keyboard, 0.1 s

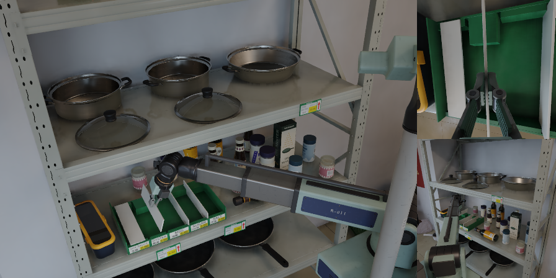R -256 979 1199, -40 89 20, 86 29 41, 3. Base. Camera 1075, -2 51 86, 100 5 0

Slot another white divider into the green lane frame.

> d1 r1 w1 i1 l2 x3
